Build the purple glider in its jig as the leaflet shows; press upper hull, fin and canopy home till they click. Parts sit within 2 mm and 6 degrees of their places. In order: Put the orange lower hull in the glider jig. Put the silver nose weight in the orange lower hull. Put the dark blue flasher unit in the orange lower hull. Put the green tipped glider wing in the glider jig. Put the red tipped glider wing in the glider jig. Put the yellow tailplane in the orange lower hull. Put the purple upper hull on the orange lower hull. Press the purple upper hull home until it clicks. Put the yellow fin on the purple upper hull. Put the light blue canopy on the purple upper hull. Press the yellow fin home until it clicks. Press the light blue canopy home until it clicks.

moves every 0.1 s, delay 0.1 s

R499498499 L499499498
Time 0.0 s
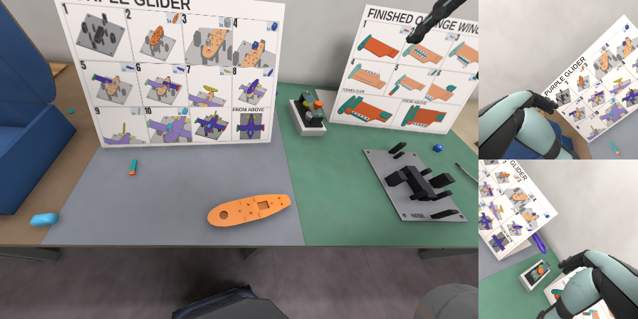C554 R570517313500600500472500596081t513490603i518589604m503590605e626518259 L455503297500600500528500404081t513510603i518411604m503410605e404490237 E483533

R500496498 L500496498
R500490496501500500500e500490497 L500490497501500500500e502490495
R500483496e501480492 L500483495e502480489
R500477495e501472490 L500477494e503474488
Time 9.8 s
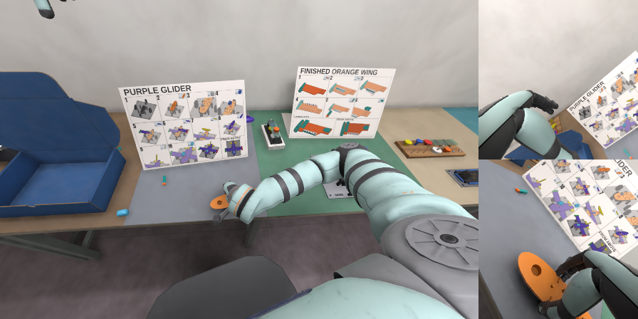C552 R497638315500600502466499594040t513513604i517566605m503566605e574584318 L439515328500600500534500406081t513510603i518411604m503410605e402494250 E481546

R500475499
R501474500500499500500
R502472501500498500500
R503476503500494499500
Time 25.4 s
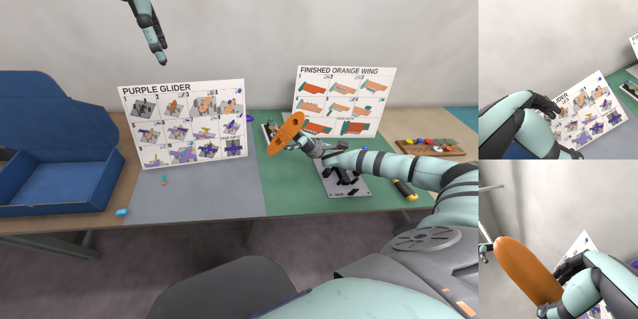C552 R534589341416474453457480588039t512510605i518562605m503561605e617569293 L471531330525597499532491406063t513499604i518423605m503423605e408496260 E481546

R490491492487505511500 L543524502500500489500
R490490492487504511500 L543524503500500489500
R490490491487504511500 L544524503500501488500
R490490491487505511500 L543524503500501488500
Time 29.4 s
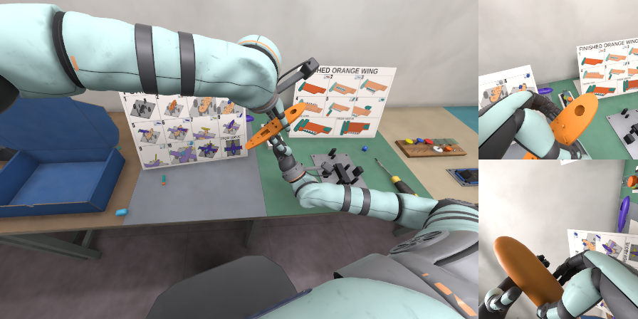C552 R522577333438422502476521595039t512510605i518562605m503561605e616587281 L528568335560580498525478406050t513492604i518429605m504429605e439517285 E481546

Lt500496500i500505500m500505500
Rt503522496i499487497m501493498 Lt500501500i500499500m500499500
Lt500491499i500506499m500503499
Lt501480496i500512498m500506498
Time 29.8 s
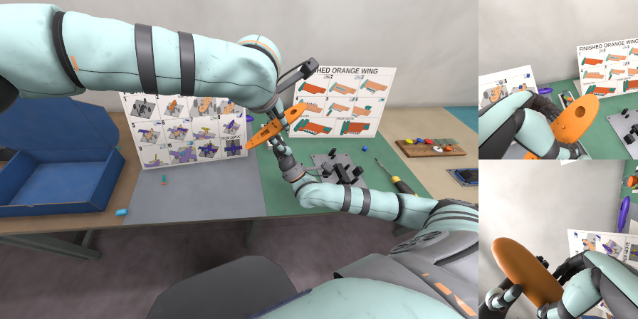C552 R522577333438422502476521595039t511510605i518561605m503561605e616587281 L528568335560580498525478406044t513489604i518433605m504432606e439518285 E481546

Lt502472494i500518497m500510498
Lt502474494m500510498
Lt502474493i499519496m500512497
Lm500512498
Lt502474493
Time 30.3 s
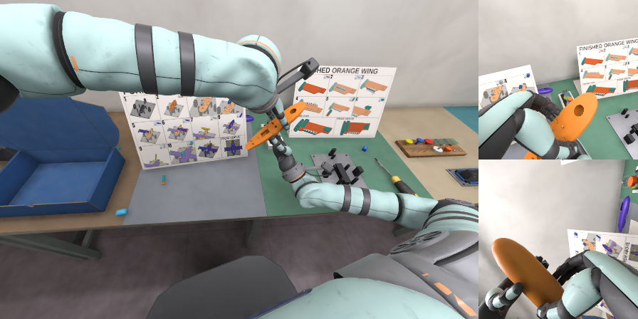C552 R522577333438422502476521595039t512510605i518561605m504561605e616587281 L528568335560580498525478406040t513486604i518434605m504433605e439518285 E481546

Lm500511498
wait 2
Rt501511499i499494499m500497499
Rt500501500i500499500m500499500
Rt500499500i500501500m500501500
Rt500499500i500502500m500502500
Rt500499500i500502500m500503500
Rt500498500i500503500m500503500
Rt501493500i500510500m500511500
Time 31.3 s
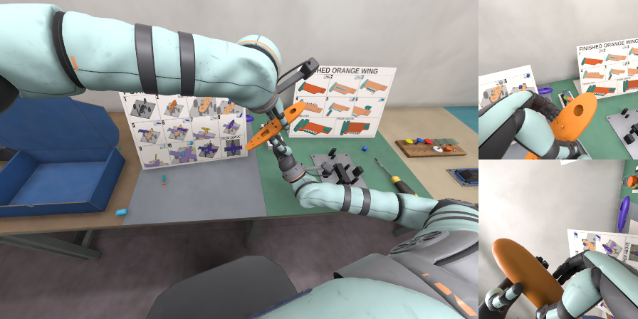C552 R522577333438422502476521595044t512507605i517563605m504563605e616587281 L528568335560580498525478406040t513486604i517434605m503433605e439517285 E481546

Rt501492500i500511500m500512500
Rt501495500i500509500
Rt500501500
hold
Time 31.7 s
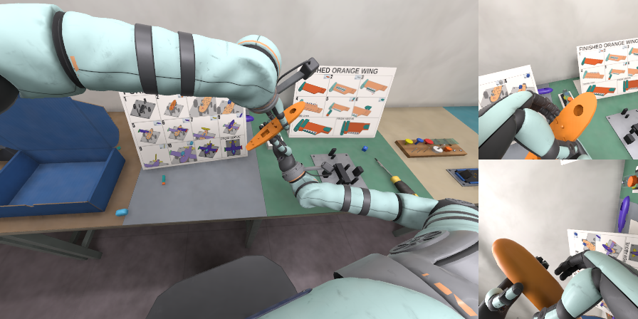C552 R522577333438422502476521595061t513500605i517574605m504574605e616587281 L528568335560580498525478406040t513486604i517434605m503433605e439517285 E481546

hold
R503503498 L495493499
R510512498 L489484499
R518513501503499499500 L483480499501502501500
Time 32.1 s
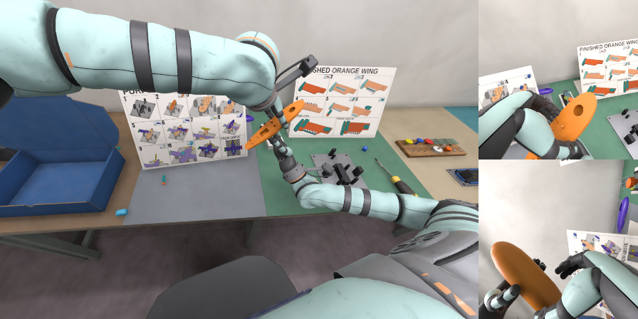C552 R523578333438421502476521595060t513502605i517575605m504576605e616587281 L526567335560580498525478406040t513486604i517434605m503433605e438517285 E481546

R526506505508498497500 L480482498502505502500
R530497509512496495500 L480489497503509504500
R530489512515495493500 L481496497504512505500
R530485514516494493500 L483501497504513506500
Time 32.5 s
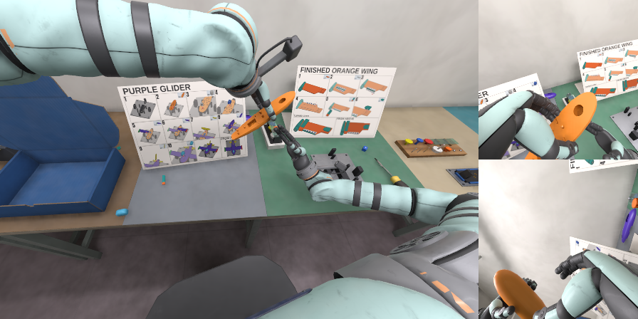C552 R535581336434426489473510596060t513503605i517575605m504576605e620579281 L518561335556583495517483403040t513486604i517434605m503433605e430515283 E481546

R530485514516494494500 L483502497504513506500
R530485513516495494500 L483501496505514505500
R529484512516495493500 L483501496505514505500t501474493m501511497
R529484512516495493500 L483502496505513506500
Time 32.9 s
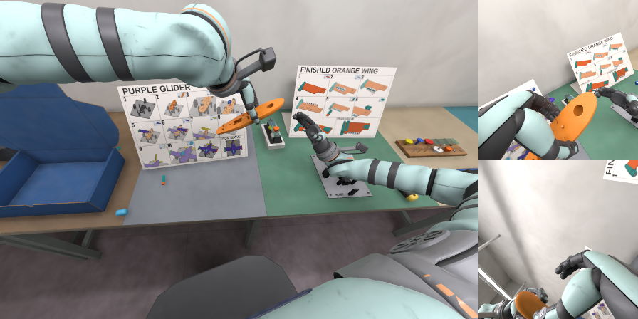C552 R548575342429439466465489593060t513503605i517575605m504576605e622568284 L510562333547588490498490400040t513486604i517434605m503433605e422518282 E481546

R528484512515495494500 L484502496505513506500
R524486510513495495500 L484502496504513506500
R518489507510496496500 L484501497504513505500
R511493504506498498500 L483502496504513505500
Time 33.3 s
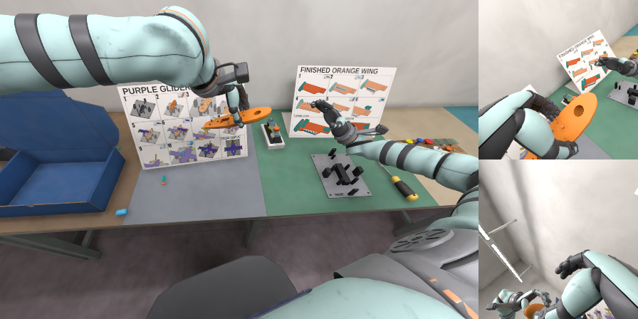C552 R560570347427455449456474586060t513503605i517575605m504576605e622564288 L503564332536592488478496402040t513486604i517434605m504434605e416522280 E481546

L482504496505514506500
L482508496505514506500
R499498498 L482513496504513505500
L480518497504513505500
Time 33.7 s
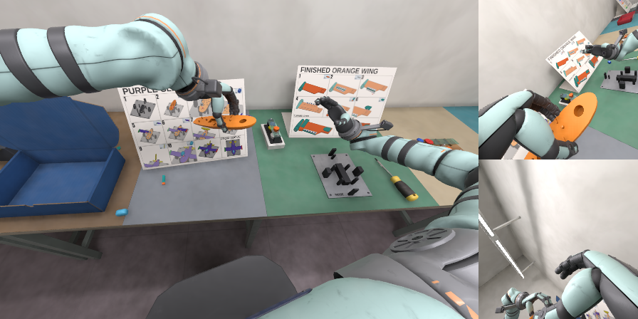C552 R562569347427457446455471584060t513503605i517575605m504576605e621564289 L495568331526596489459500409040t513486604i517434605m504434605e409526279 E481546

L479523498505513506500
L478529498505513506500
L476533498504513506500e487523495
L476535498504513506500e488522494
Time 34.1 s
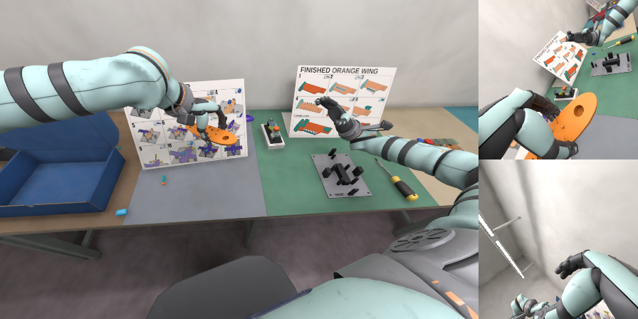C552 R562569347427457447455471584060t513503605i517575605m504576605e621564289 L486580331516598491441502419040t513486604i517434605m504434605e403535277 E481546

L476535499505514506500
L477535498505514506500
L477535498505513506500
L478531499504511505500
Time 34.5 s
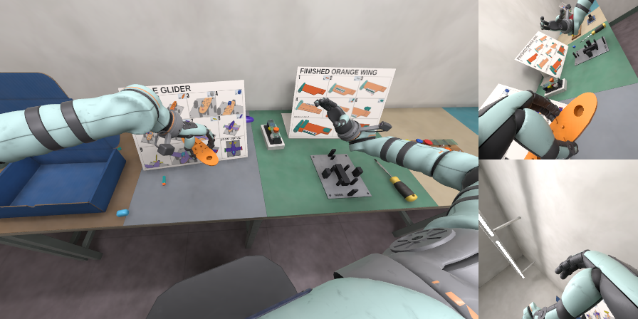C552 R562570348427457446455471584060t513503605i517575605m504576605e621564289 L475597331505600496426501433040t513486604i517434605m504434605e397546274 E481546

L483524499503509504500
L489515498503506503500
L495505498502503501500
L499500498
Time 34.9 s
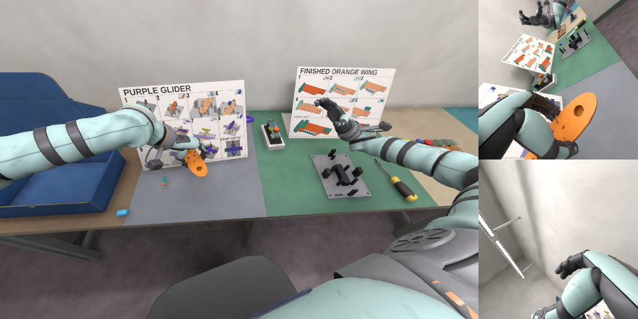C552 R562570348427457446455471584060t513503605i517575605m504576605e621564289 L469606331500600500418500442040t513486604i517434605m504434605e394554271 E481546

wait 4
L500498499
hold
L500498499
hold
hold
R499498498501500500500
R501496497504500498500
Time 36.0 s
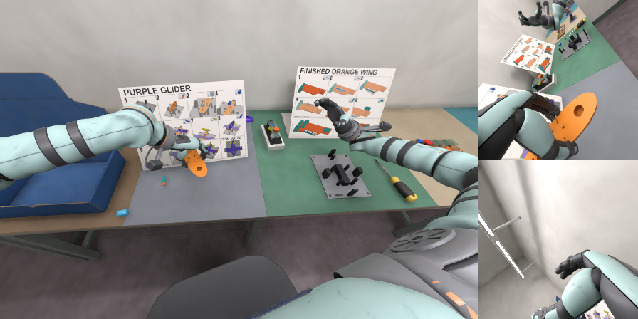C552 R562570348427457446455471584060t513503605i517575605m504576605e621564289 L469606331500600500418500443040t513486604i517434605m504434605e394554271 E481546

R504493493512501493500
R509489488523502487500e504477498
R514485483534501481500e505466497
R519482480543499476500e504456496
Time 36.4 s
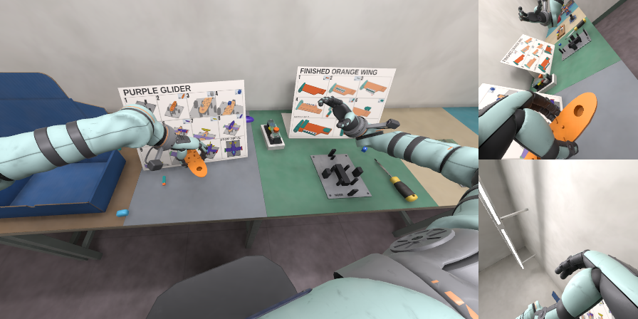C552 R564569345423476442453461579060t513503605i517575605m504576605e622559288 L469606331500600500418500443040t513486604i517434605m504434605e394554271 E481546

R525480479550495473500e501449494
R532476479554490470500e497443492
R536472481553485469500
R537467483548480470500
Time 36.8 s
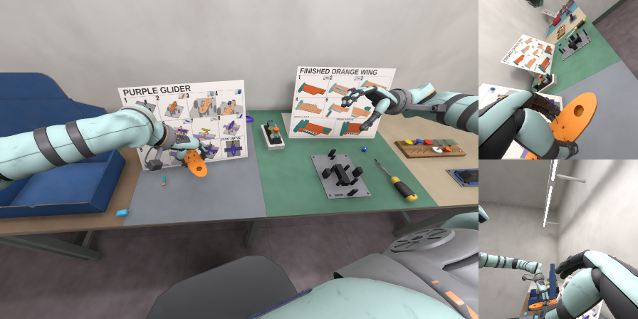C552 R575563337432549446429440536060t513503605i517575605m504576605e623536285 L469606331500600500418500443040t513486604i517434605m504434605e394554271 E481546

R536462485542477471500
R532458487535477472500e482455485
R525458489527479476500e480461486
R517463490519482480500e482470489
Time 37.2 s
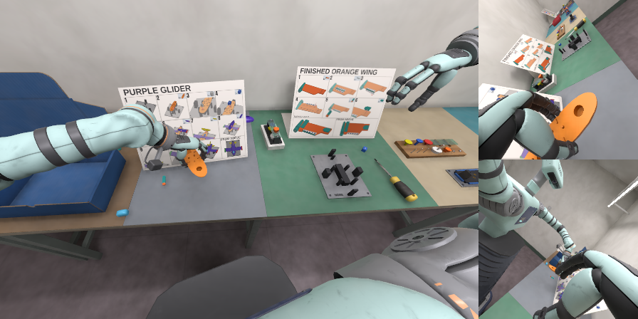C552 R593549333476595481407472478060t513503605i517575605m504576605e616512277 L469606331500600500418500443040t513486604i517434605m504434605e394554271 E481546

R511472492512487485500e486479492
R506483495506492492500
R502493497502497497500
R500497498
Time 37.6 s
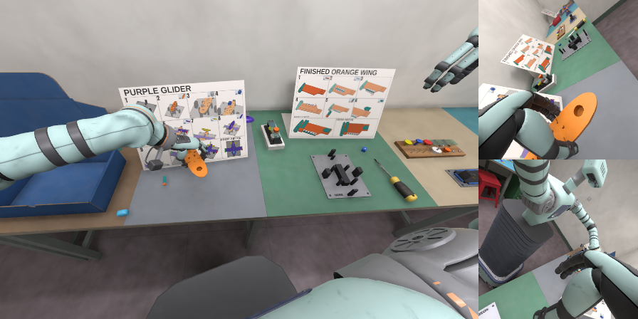C552 R600538332499600500410499456060t513503605i517575605m504576605e610502274 L469606331500600500418500443040t513486604i517434605m504434605e394554271 E481546

hold
hold
hold
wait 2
R500499497
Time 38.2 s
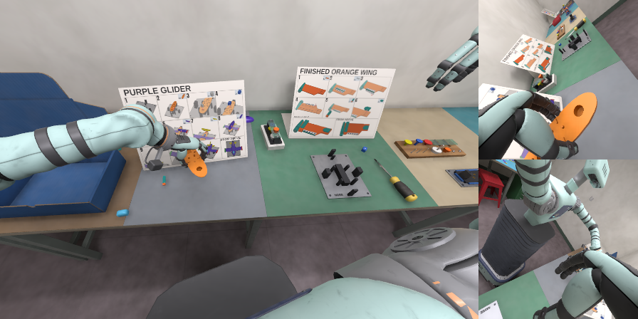C552 R600538331500600500410500456060t513503605i517575605m504576605e610502273 L469606331500600500418500443040t513486604i517434605m504434605e394554271 E481546

hold
hold
hold
B499497497
B498488486
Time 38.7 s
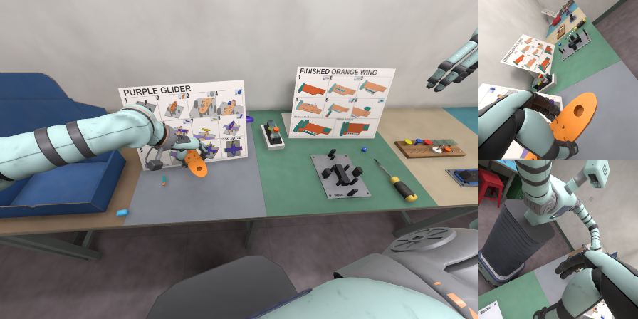C552 R600538331500600500410500456060t513503605i517575605m504576605e610501273 L469606331500600500418500443040t513486604i517434605m504434605e394554271 E481546

B495476472
B492465459
B490455447
B488447438
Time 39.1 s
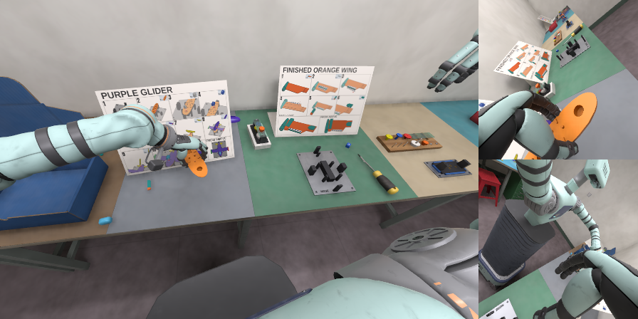C552 R601537331501600500410500456060t513503605i517575605m504576605e613501273 L470607331501600500418501443040t513486604i517434605m504434605e397554271 E481546

B485441431
B484439429
B485440429
B486443433
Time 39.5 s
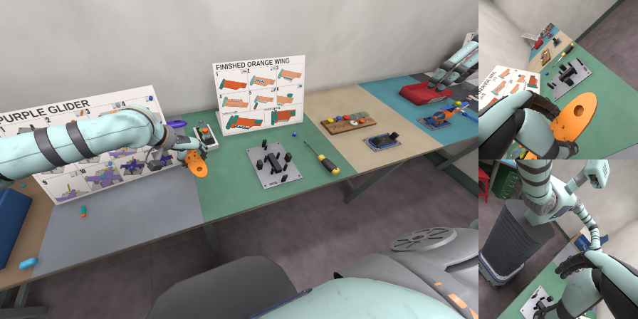C552 R600538331500600500410499456060t513503605i517575605m504576605e610501272 L469607330500600500418500443040t513486604i517434605m504434605e394554270 E481546

R495497497 B487448439
B490457449
B493467460
B495478474
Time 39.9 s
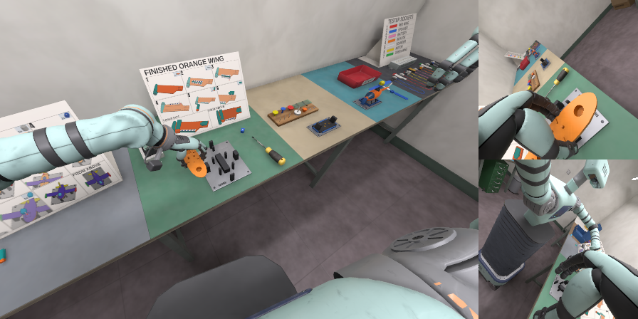C552 R599538331499600500410499456060t513503605i517575605m504576605e608501272 L468606331499600500418500443040t513486604i517434605m504434605e392554270 E481546

B498490489
hold
hold
hold
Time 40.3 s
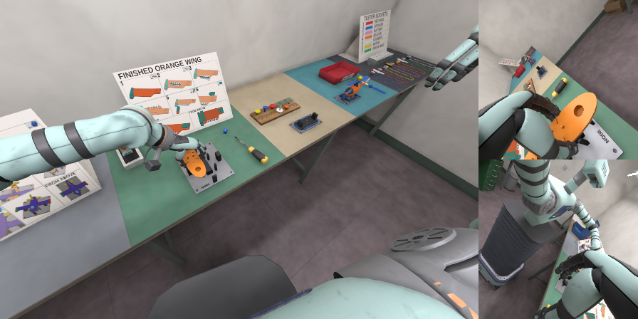C552 R598538331500600500410499456060t513503605i517575605m504576605e608501273 L467606331500600500418500443040t513486604i517434605m504434605e392555270 E481546

hold
hold
hold
hold
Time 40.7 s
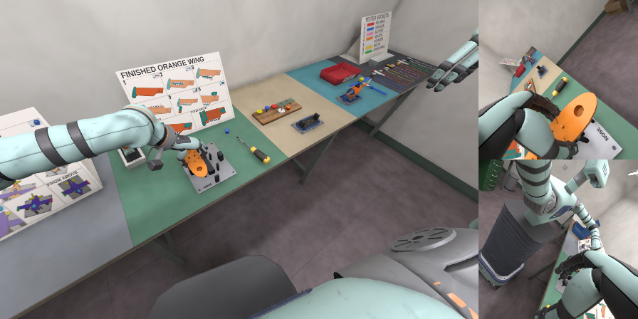C552 R600538331500600500410500456060t513503605i517575605m504576605e610502273 L469606331500600500418500443040t513486604i517434605m504434605e394554271 E481546

hold
hold
L501505507501500500500
L504513516502500500500
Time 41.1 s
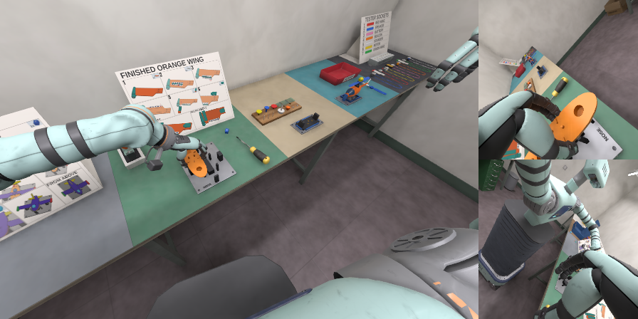C552 R599538331500600500410500456060t513503605i517575605m504576605e610501273 L469607331500600500418500443040t513486604i517434605m504434605e394554271 E481546

L506520523502500499500
L506524528503499499500
L506525530504499499500
L506524528504499499500
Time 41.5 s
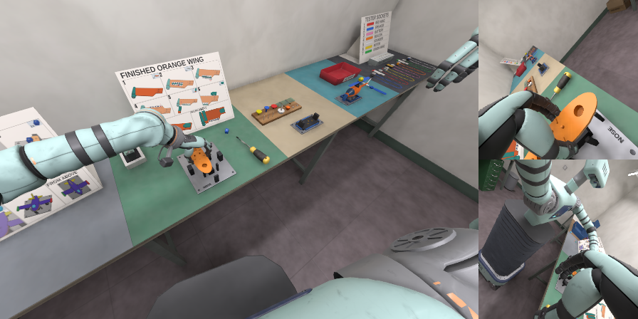C552 R600538331500600500410500456060t513503605i517575605m504576605e609502273 L471615341501600503418502443040t513486604i517434605m504434605e401562275 E481546

L503521519
L501517508
L501509502
hold
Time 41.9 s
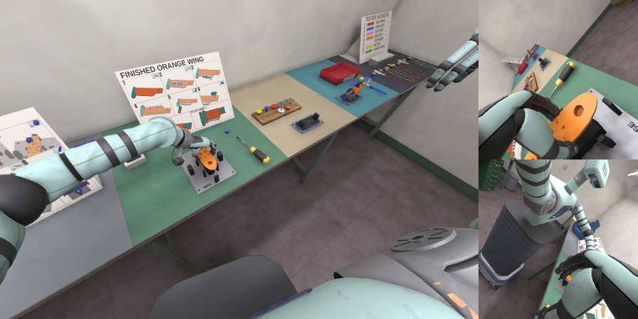C552 R599538331500600500410500456060t513503605i517575605m504576605e610501273 L473625350502600506419505442040t513486604i517434605m504434605e409569278 E481546

hold
hold
L499500498500500501500
L499502498499501502500
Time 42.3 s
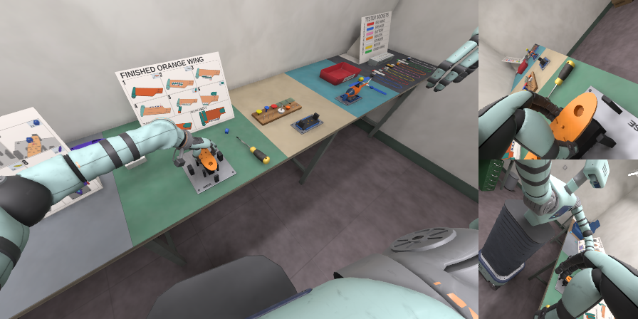C552 R599538331500600500410500456060t513503605i517575605m504576605e610501273 L473626351501600506419505442040t513486604i517434605m504434605e409570278 E481546

L500504499498501502500
L500504499498500502500
L500502498
hold
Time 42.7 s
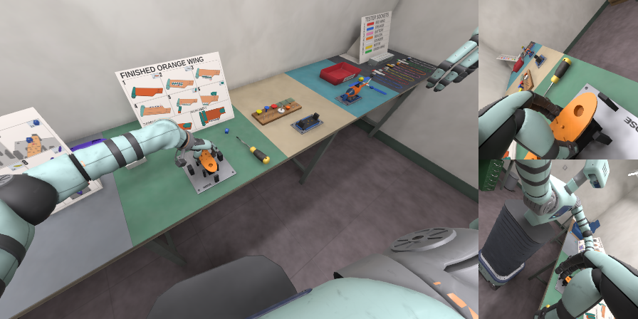C552 R599538331500600500410500456060t513503605i517575605m504576605e609501273 L473628350498600504418501442040t513486604i517434605m504434605e411570279 E481546

hold
L499498499
hold
L500501499
L500503499500501501500
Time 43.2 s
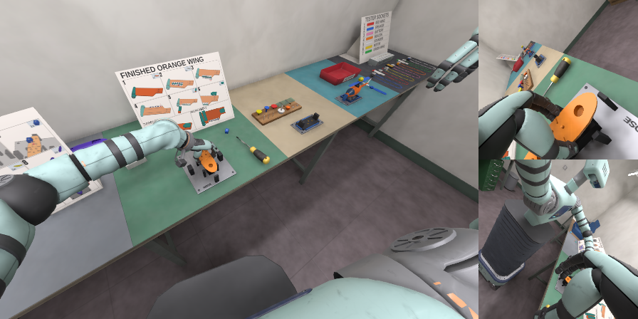C552 R599538331500600500410500456060t513503605i517575605m504576605e610501273 L473629350498600504418501442040t513486604i517434605m504434605e411570279 E481546

L499504499
L499504498500500500500
L499504498t502473492i500518497m499510498
L500504499
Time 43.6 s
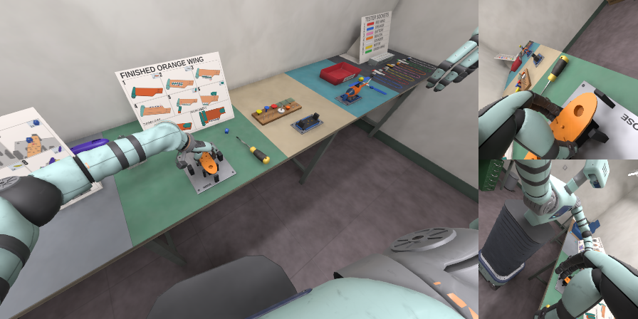C552 R599538331500600500410500456060t513503605i517575605m504576605e609501273 L473631350498600503418500443040t513486604i517434605m504434605e412571279 E481546

L500503499
L499503499
L499503499
hold
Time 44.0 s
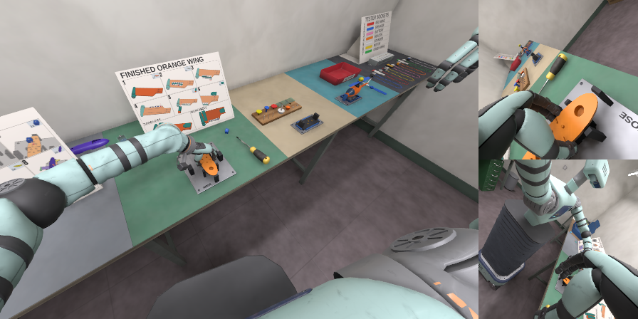C552 R599538331500600500410500456060t513503605i517575605m504576605e609501273 L473633351498600503418500443040t513486604i518434605m503433605e413573279 E481546

hold
hold
L500498498499500499500
L500496498498500498500
L500495498498500498500
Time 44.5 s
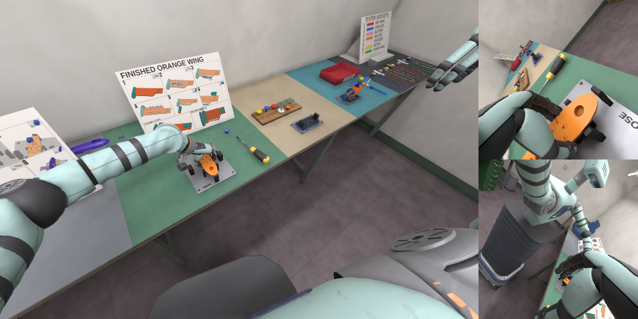C552 R599538331500600500410500456060t513503605i517575605m504576605e609502273 L473633350498600503418500443040t513486604i518434605m503434605e413573279 E481546

L500495498498501498500
hold
hold
hold
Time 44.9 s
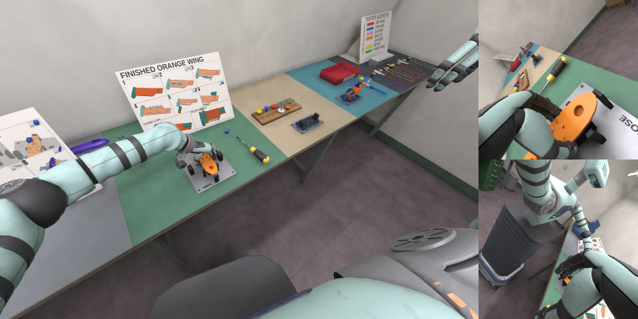C552 R599538331500600500410500456060t513503605i517575605m504576605e610501273 L473632350501600500417501444040t513486604i518434605m503433605e413573279 E481546

hold
L499498498501500500500
L499498498502500500500
L500499498502499501500
L500500498502499501500
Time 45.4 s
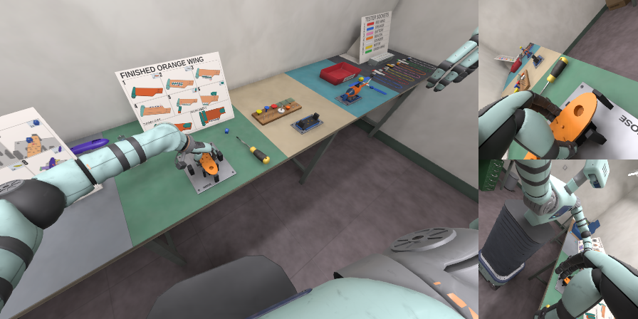C552 R599538331500600500410500456060t513503605i517575605m504576605e610501273 L473632350501600502418502443040t513486604i518434605m503433605e412573278 E481546

L499502499
L499504499
hold
L500500498
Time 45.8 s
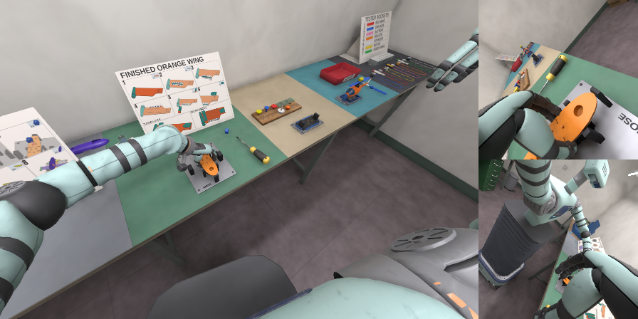C552 R599538331500600500410500456060t513503605i517575605m504576605e610501273 L473634350500600503418502443040t513486604i518434605m502433605e413574278 E481546

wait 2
Lt501481496i500513498m501507499
Lt500494500i500504500m500502500
Lt500501500i500499500m500499500
Lt500501500i500499500m500499500
Lt500501500i500498500m500498500
Lt500502500i500498500m500497500
L499498499t500507500i500494500m500494500
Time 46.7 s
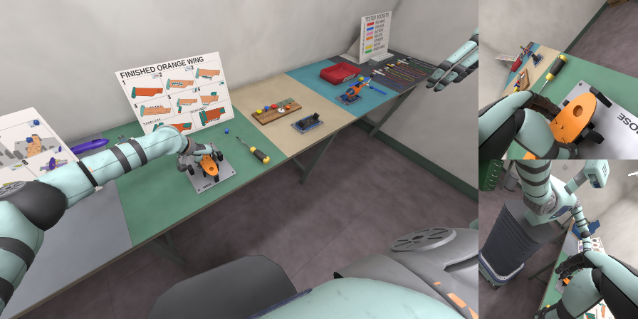C552 R599538331500600500410500456060t513503605i517575605m504576605e610501273 L473634350500600503418502443044t512488604i518432606m503432606e413574278 E481546

Lt501509500i500492500m500493500
Lt501507500i500495500m501496500
Lt500503500
L500496499
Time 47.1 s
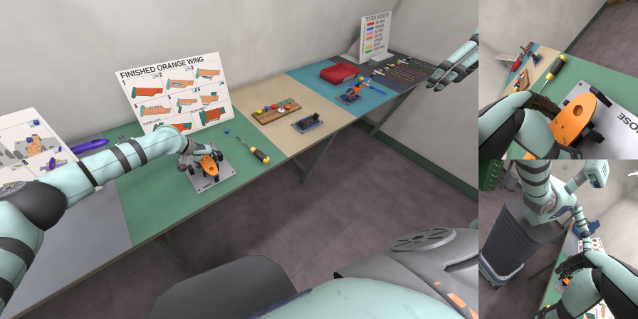C552 R599538331500600500410500456060t513503605i517575605m504576605e610501273 L473634350500600503418502443058t513496604i518425606m503425606e413574278 E481546

L500487499
L498479497
L491475490500497500500
L483475483500494500500e473480492
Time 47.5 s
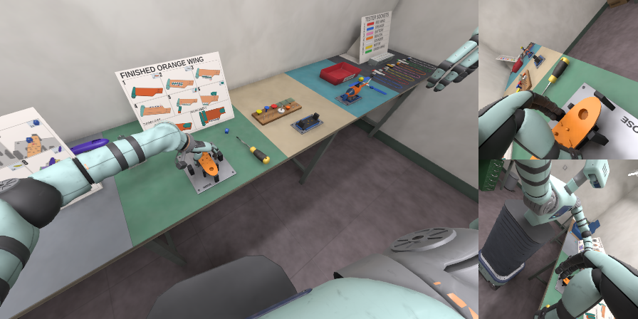C552 R599538331500600500410500456060t513503605i517575605m504576605e609501273 L473629350500600503418502443059t512496604i518425606m503425606e411571278 E481546

L474481475499492500500e465481484
L467486468499490499500e461485476
L464489465499489499500
L464489465499488500500
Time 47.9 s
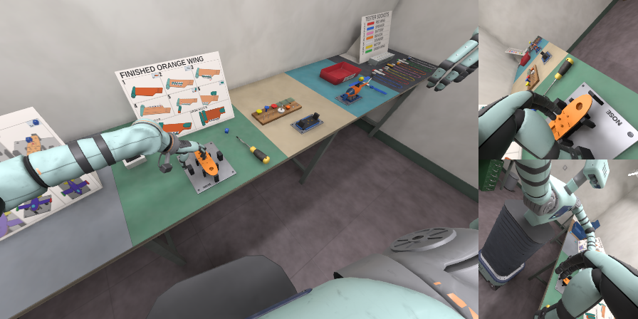C552 R599537331500600500410500456060t513503605i517575605m504576605e609501273 L463621340500600503425502434059t512496604i518425606m503425606e396563271 E481546

L465490465498488500500
L465490466498488499500
L464490466498488500500
L464490465499489500500
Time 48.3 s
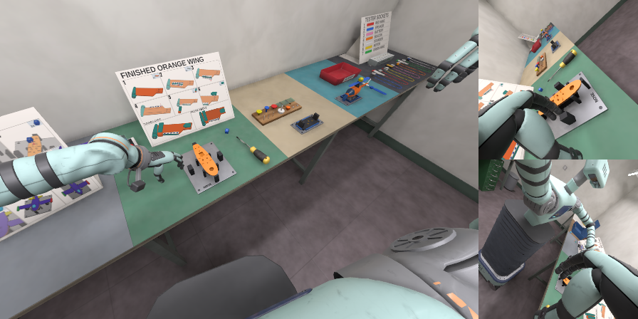C552 R600538331500600500410500456060t513503605i517575605m504576605e610502273 L448617325500600502439501421059t512496604i518425606m503425606e381558256 E481546

L466490466499489500500
L469490469498490500500
L475492476498492500500
L483495484499494500500
